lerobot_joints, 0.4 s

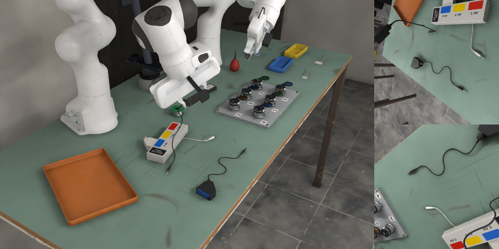R joints 15 -15 -21 149 26 44 1, 491 -358 1110, 11 39 -92, -41 -82 -39, 47. L joints 43 7 -3 123 62 37 11, 505 -76 1158, 0 -69 -73, -33 69 -65, 40. Camera 1097 -1202 1659, -51 68 -53, 80 60 0
{"right_j1.pos": 14.9, "right_j2.pos": -15.1, "right_j3.pos": -21.1, "right_j4.pos": 149.4, "right_j5.pos": 26.3, "right_j6.pos": 43.8, "right_j7.pos": 0.6, "right_grip.pos": 58, "left_j1.pos": 42.8, "left_j2.pos": 6.9, "left_j3.pos": -2.7, "left_j4.pos": 122.8, "left_j5.pos": 62.5, "left_j6.pos": 36.5, "left_j7.pos": 11.5, "left_grip.pos": 50}

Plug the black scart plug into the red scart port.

{"right_j1.pos": 17.9, "right_j2.pos": -21.8, "right_j3.pos": -24.2, "right_j4.pos": 154.4, "right_j5.pos": 43.2, "right_j6.pos": 47.7, "right_j7.pos": 16.8, "right_grip.pos": 46, "left_j1.pos": 43.1, "left_j2.pos": 4.4, "left_j3.pos": 0.3, "left_j4.pos": 126.2, "left_j5.pos": 77.6, "left_j6.pos": 37.1, "left_j7.pos": -12.8, "left_grip.pos": 50}
